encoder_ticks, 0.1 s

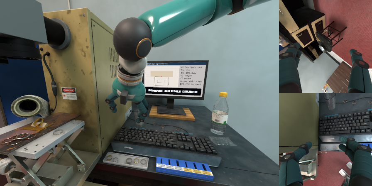R joints 108 65 -105 126 55 -74 -128, 484 -221 931, 52 -21 -83, -67 -70 -24, 72, tips 0 -45 145, 12 44 147, -12 44 146. L joints -48 15 -4 98 -25 20 -2, 94 322 613, 82 -8 -57, -41 60 -68, 126, tips 0 75 145, 12 -74 147, -12 -74 147. Torso joints 469. Base. Head -36 12. Camera 183 -55 1072, 79 -58 -21, -59 -81 0
3272,2790,854,3487,2679,1201,589,72,0,-45,145,12,44,147,-12,44,146,1499,2217,2003,3165,1767,2280,2027,126,0,75,145,12,-74,147,-12,-74,147,469,0,0,2048,1638,2184

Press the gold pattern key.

3221,2856,849,3450,2617,1268,614,72,0,-44,146,12,44,147,-12,43,146,1499,2217,2003,3166,1767,2279,2028,126,0,75,145,12,-74,147,-12,-74,147,469,0,0,2048,1638,2184
